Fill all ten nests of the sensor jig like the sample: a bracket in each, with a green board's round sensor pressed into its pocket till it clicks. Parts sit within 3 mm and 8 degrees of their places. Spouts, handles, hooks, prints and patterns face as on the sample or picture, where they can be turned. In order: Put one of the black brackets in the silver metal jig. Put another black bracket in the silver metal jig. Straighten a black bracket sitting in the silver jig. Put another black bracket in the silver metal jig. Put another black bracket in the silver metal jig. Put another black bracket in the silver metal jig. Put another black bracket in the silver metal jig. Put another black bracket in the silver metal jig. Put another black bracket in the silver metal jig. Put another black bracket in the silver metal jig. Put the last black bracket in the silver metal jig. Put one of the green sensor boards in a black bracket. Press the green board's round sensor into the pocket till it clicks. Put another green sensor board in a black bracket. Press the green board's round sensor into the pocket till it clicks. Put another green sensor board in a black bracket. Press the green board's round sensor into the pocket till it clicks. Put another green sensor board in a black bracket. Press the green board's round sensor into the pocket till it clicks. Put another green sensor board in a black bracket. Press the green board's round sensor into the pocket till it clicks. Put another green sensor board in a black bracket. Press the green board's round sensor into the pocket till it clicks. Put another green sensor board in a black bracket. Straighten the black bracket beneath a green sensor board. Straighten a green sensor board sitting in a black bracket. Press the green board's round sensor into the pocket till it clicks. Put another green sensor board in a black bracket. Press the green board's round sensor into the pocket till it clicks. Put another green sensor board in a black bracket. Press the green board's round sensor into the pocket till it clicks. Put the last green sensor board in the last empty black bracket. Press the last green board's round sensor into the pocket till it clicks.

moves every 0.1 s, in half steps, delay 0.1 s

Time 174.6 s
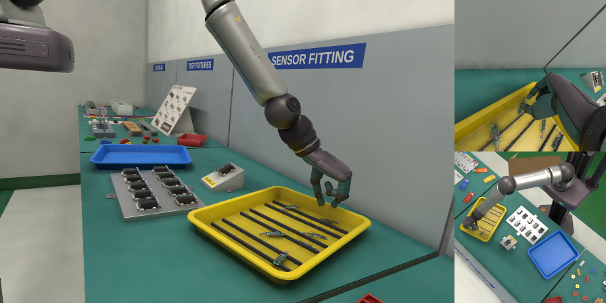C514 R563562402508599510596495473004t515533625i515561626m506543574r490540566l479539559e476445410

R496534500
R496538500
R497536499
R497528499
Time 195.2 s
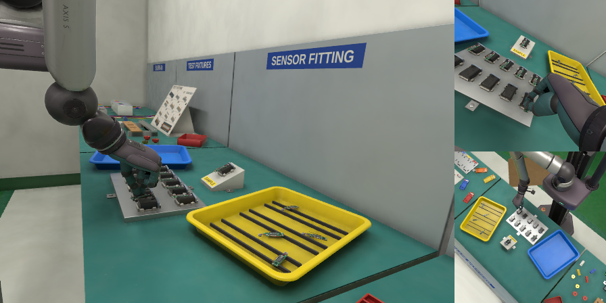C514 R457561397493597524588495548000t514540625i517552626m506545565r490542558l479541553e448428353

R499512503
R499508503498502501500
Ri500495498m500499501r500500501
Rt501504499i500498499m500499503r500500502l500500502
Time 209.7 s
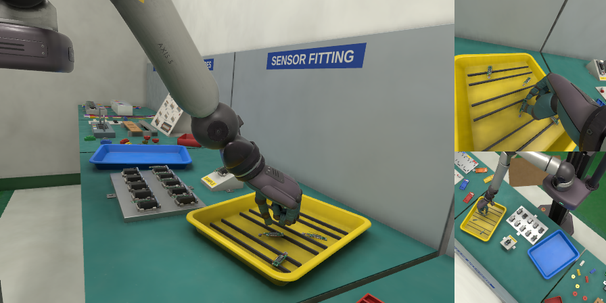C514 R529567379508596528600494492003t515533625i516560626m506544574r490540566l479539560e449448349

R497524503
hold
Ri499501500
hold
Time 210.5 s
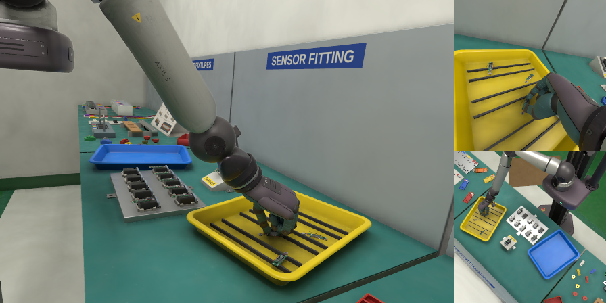C514 R529570379509595529599493492003t516534624i516560625m506544574r490540566l479539560e449451348

Rt499504500
Rt500505500
Rt500505500i501495500
Rt500505500i501495500
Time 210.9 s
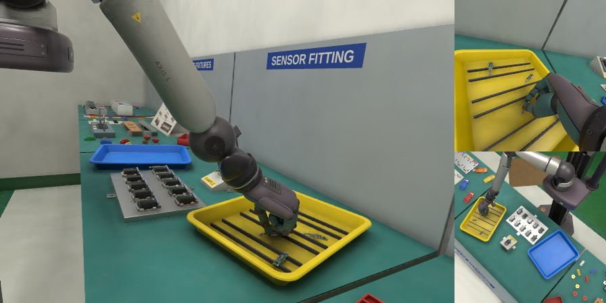C514 R529570379509595529599493492000t515537625i516558626m506544574r490540566l479539560e449451348

Rt500505500i501494500
Rt500505498i501495498
Rt500510497i501490497m500500498r500501498l500500498
Rt501512496i502488496m500500497r500500497
Rt501513496i502488496m500500497r500500497l501500497
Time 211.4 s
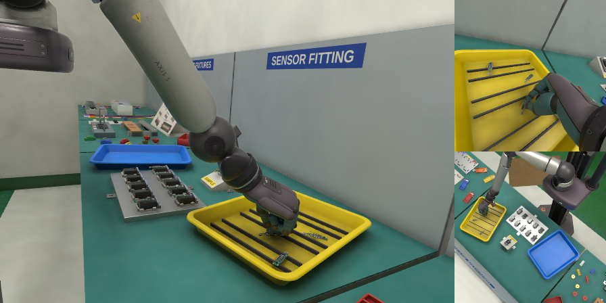C514 R529570379509595529599493492000t515540625i516553626m506544573r490540565l479539559e449451348

R496498501t501514495i502487495m500500497r500500497
R496492501m500500497r500500497l501501498
R496482501m500500497r500500497l501500498
R498470501t501511496i502490496m500500497r500500497l500500498
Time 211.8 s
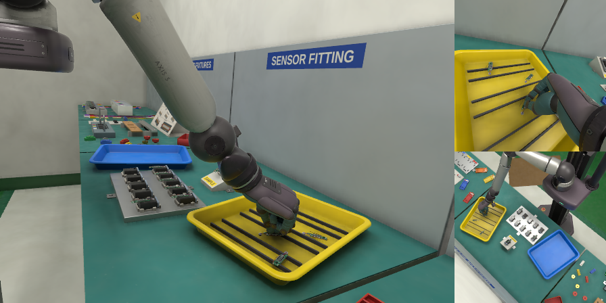C514 R529569380509595529599493492000t515541625i516553626m506544570r490540562l479540556e449451348

R498470501t500507498i501493498m500500497l500500498
R498480501r500501498
R498490501l500501499
Rr499502500
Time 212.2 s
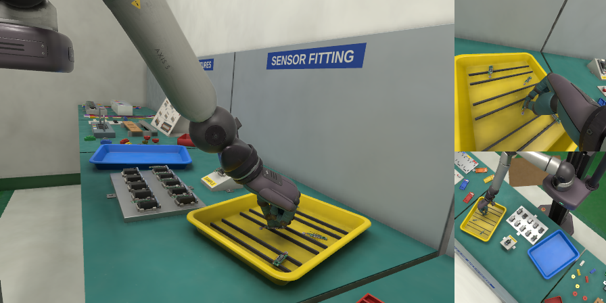C514 R529565379509595529599493492000t515541625i516553626m506544566r490540559l479540553e448447348

hold
hold
R496480501
R491462505501504502500
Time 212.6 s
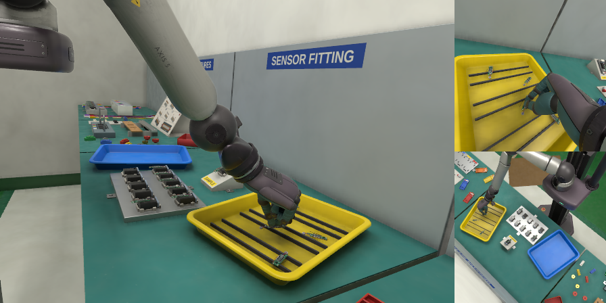C514 R529565379509595529599493492000t515541625i516553626m506544566r490542559l478541553e448446348

R475454513498518507500
R459458522495536510500
R440470527492556514500t501508497m500500501
R429480526490570514500t501509497i501492497
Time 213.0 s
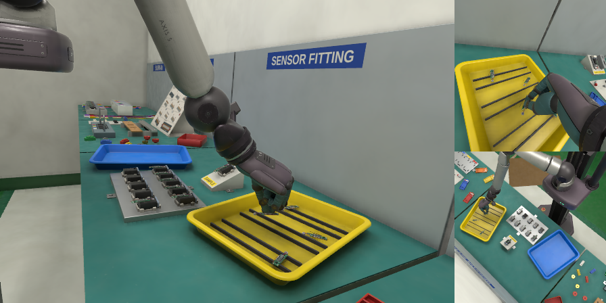C514 R524559382508596528598497481000t515541625i516553626m506544566r490542559l478541553e454434358

R418490526490578514500t501510496i502490496m500501499r500500499
R414494526490582514500t501511496i502489496m500501498r500501498l500501499
R410496527490582514500t501513495i502488495l500501498
R411496531490582512500t501514495i502487495m500500498r500501498
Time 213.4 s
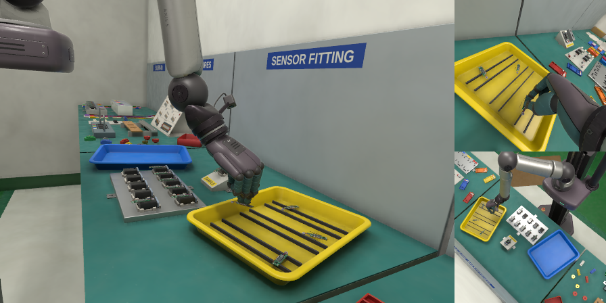C514 R512557387511597520580503440000t515541625i517554626m506545565r490542558l478541552e466421391

R412498533491582510500i502486495e498500697
R414498534490580508500t502514495e484512698
R420498532492576507500
R426500532495570504500e475510622
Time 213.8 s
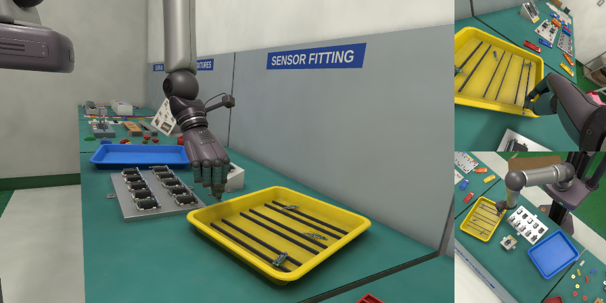C514 R497557392512599509544503410000t514541625i516553626m506545563r490543556l478542551e468419423

R430500530496566501500e483500553
R424502530496570501500e497492497
R417502531494574502500e502492478
R412502533496580501500e507496472
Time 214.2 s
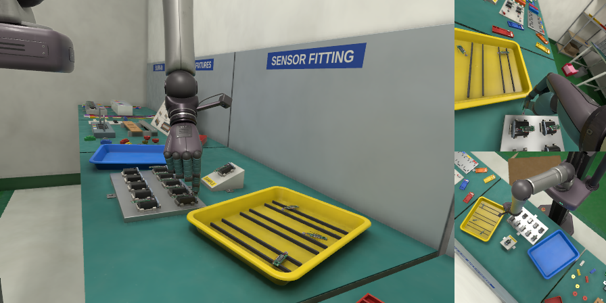C514 R486556397514599502505501400000t514541625i516553626m506545563r490543556l478542551e464420438

R411502535496582500500
R411500535497582497500
R413500536495582493500
R413502535497582491500
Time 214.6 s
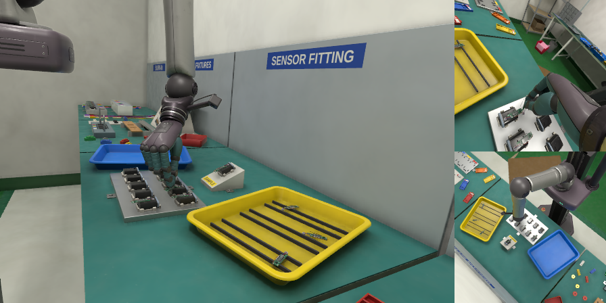C514 R471557403514599492458499409000t514541625i516553626m506545563r490543556l478542551e465419434

R413502536498582488500
R416502533498580488500
R422502531498574488500
R440516522498556490500e514514469
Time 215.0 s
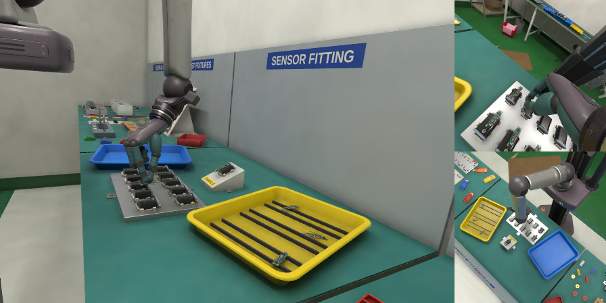C514 R457557408515597483422502438000t514541625i516553626m506545563r490543556l478542551e466419432

R461528515500538494500
R481528505t502512496i502488495m500501499
Rt501508497i501492497
R497506499t501507498i501493498m500500501r500500501l501500501
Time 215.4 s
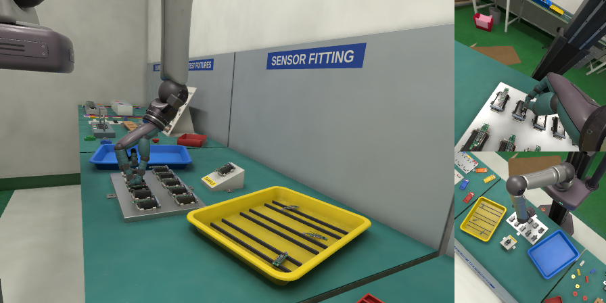C514 R450560411515597479410504456000t514541625i516553626m506545563r490543556l478542551e468423428

Rm500499503
Rr500499502l501499502
hold
Rm500500501
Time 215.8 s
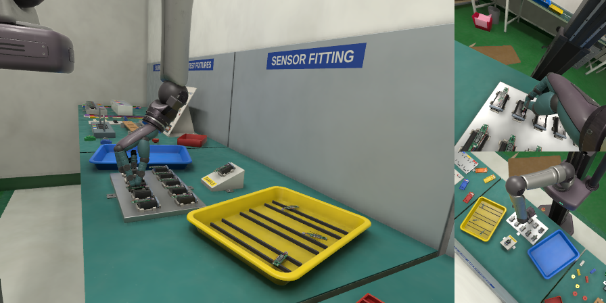C514 R450561411514597480410504457000t514541625i516553626m506544566r490542559l479541553e469423428

hold
hold
R499498498
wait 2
R499506496501504497500
R499512496501506497500
R499516496
R499514498500504500500
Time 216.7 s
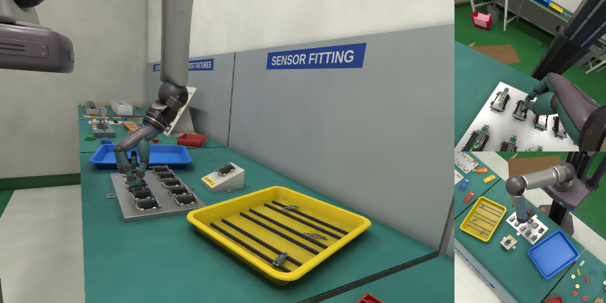C514 R450562410515597480409505458000t514541625i516553626m506544566r490542559l479541553e469424427

Rm500500501r500500501
Rt501508498i501493498l500500501
Rt501505498i500497498m500499502r500500502
Rt501498499i499506500m500499505l500500503
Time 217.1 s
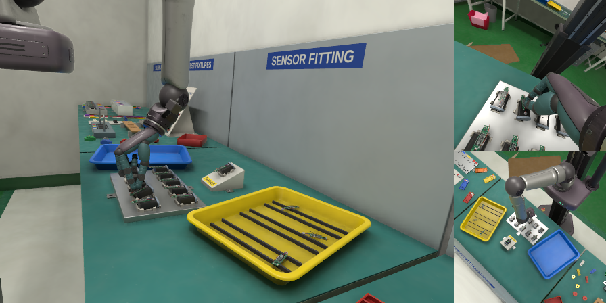C514 R450563411515597480409505460000t514541625i517552626m506544567r490542559l479541553e470425427

Rt501494499i498511501m500500506r500497504l500500503
Rt501493499i498512501m500500506r500498504l500500503
Rt501493500
Ri500504499r500500502l500500502
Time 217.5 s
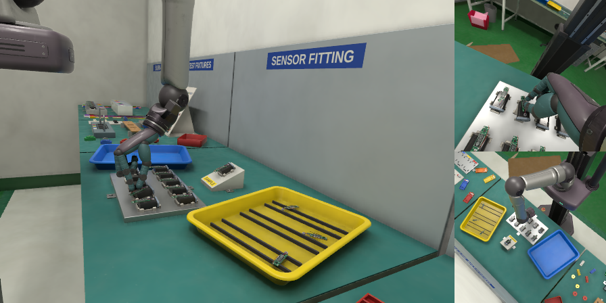C514 R450563410515597480409505460000t514537624i516558627m506544573r490539563l478540557e470426427

Rt501495501i500500499r500500502
Rt501490501i500504499l500499501
R499496498t501482501i500510500r500501501l501499501
R499492498t500481501l501499501
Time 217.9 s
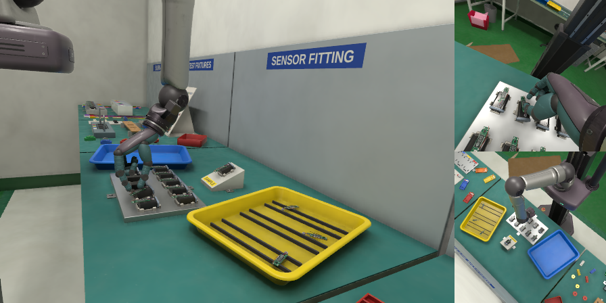C514 R450563410514597479409505460004t516533623i515561626m506544575r490540566l478540559e470426427

R502492499t499482501i500506500
Rt499498500
Rt499505500
Rt499507500
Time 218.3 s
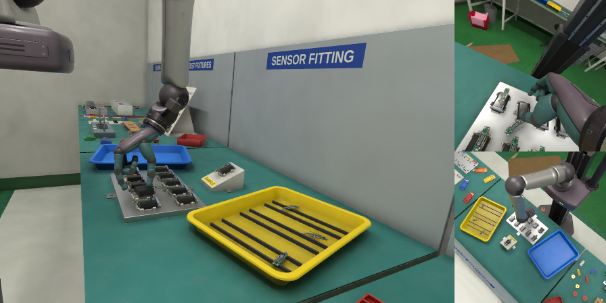C514 R450562410515597479409505460027t516515624i516571626m506544575r490540566l479539560e469425426

hold
Rt500502500
hold
hold
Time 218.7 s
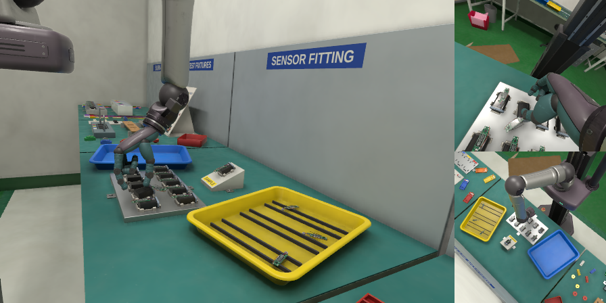C514 R450562410515597479409505460021t515522624i516571626m506544575r490540566l479539560e469425426

hold
hold
hold
hold
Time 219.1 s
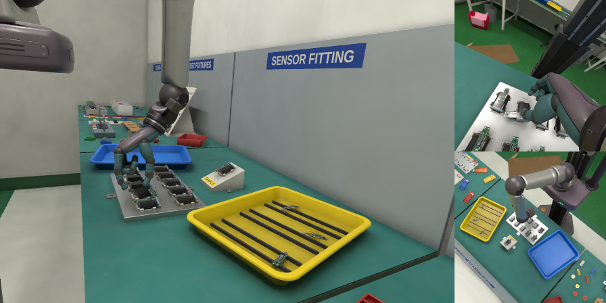C514 R450562410515597479409505460020t515522624i516571626m506544575r490540566l479539560e469425426

hold
R500498500501492502500t501502500i500498500
R504498500499484503500t500507499i500493499m500500498r500500499l500500499
R507498502498472507500t500502500i499498500m500500499r499500500l500499500
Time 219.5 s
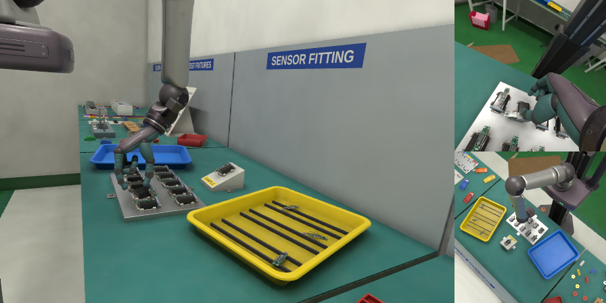C514 R450562410514597480410505458019t515523624i516570626m506543574r490540566l479539560e469425426

R509498501497462510500t500506499i500494499m500500499r500500499l500500499
R508498497496450512500t500501500i500499500m500500501r500500501l500500501
R507498495496438512500t500500501i500501500
R508498493495428515500t500498501
